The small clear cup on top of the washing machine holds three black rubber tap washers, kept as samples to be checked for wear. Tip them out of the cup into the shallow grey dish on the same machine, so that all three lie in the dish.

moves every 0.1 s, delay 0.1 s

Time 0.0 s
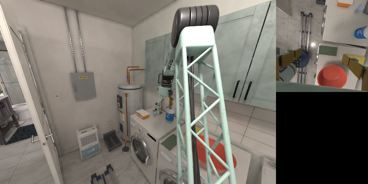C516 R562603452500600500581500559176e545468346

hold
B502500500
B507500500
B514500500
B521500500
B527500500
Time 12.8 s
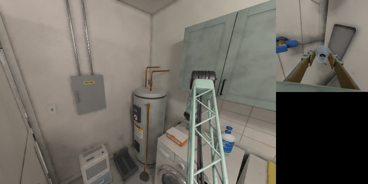C516 R667672505545566560438572469055e597522391

R503509496510503512500
R503509496511503513500
R502508497511503513500
R502506496512503513500
R503505495513503513500
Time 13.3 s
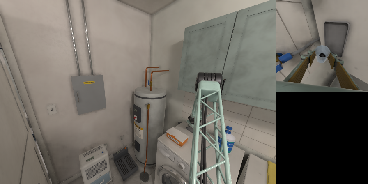C516 R668676503536562569421560487055e605525388

R502504495515502513500
R502504495516501512500
R502504495517501510500
R502504495517501509500
R502504495517501507500
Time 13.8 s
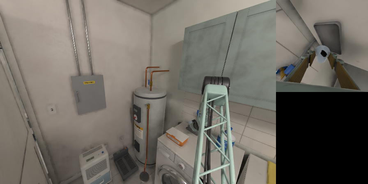C516 R669678501528549583410543506055e615533387

R502504494517501505500
R502504495516501503500
R501503495515501502500
R502502496514502500500
R502500496512502499500
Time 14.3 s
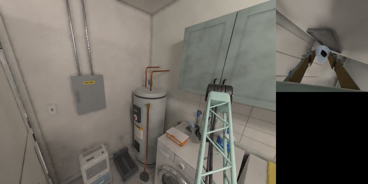C516 R670679498527528592407532518055e623546389

R501497498509501499500
R501494499508500500500
R501494502506500500500
R501495504505500500500
R501496505505500500500
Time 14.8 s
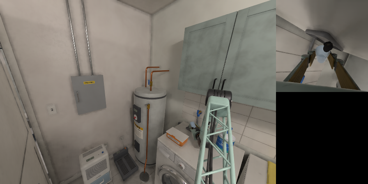C516 R670677498529515595407529523055e625552391

R501496506504500500500
R500496507504500500500
R500496506503500500500
R500497505503500500500
R500498504
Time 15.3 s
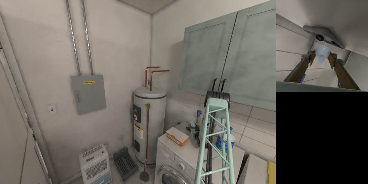C516 R670675501528509595407527525055e625555392

hold
R500500500501500500500
hold
hold
R499499498497499496500
